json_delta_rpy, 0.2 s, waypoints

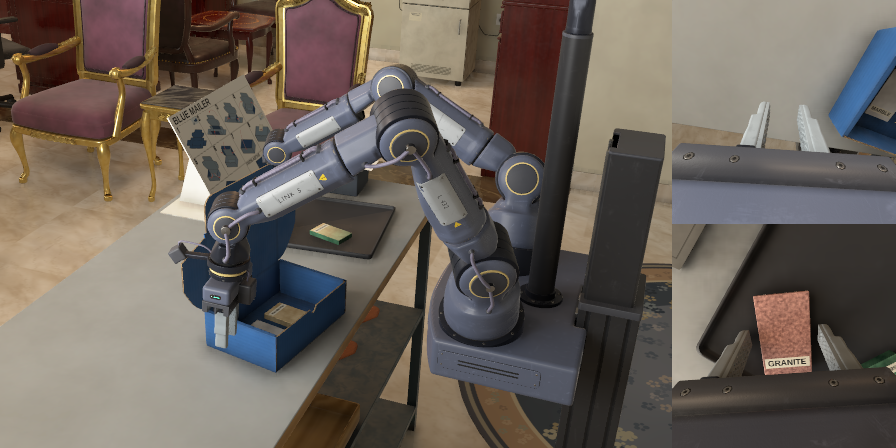R 647 -196 21, 12 -12 -98, -70 -71 0, 73. L 445 442 138, 7 1 -100, 11 -99 0, 30. Base. Camera -143 1520 945, 31 -84 -44, -94 -35 2

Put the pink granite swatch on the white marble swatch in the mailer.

{"right": {"position": {"x": 0.0, "y": 0.0, "z": 0.1}, "rotation": {"roll": 0.1, "pitch": -0.1, "yaw": 0.0}, "grip": 0.30}, "left": {"position": {"x": 0.2, "y": -0.1, "z": 0.0}}, "base": {"forward": 0.1, "left": -0.2, "turn_left": 0.0}}
